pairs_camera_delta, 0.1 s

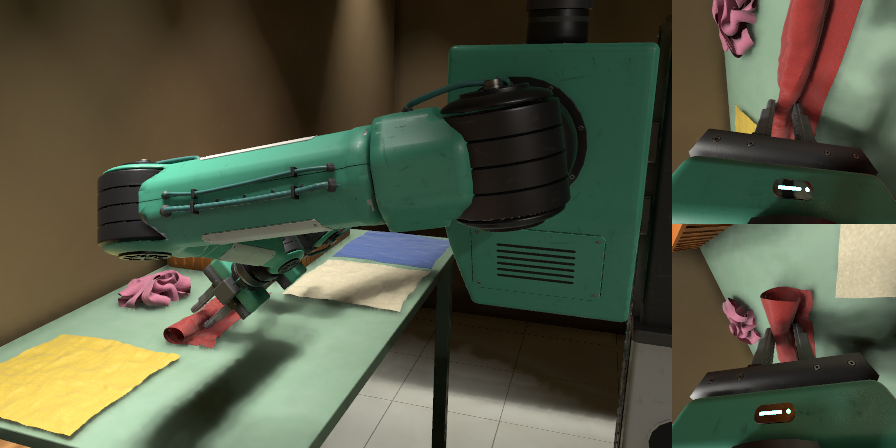R -181 129 1313, -70 63 34, 66 75 -6, 28. L -237 162 1182, -67 60 44, 65 76 -6, 26. Base. Camera 489, -1 -97 -26

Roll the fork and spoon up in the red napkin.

R: position x=+4 y=-1 z=-2 rotation rx=-0.1 ry=+0.2 rz=-0.7 | L: position x=+4 y=-1 z=-2 rotation rx=+0.1 ry=+0.0 rz=+0.1 | base forward=+0 left=+0 turn_left=+0.0
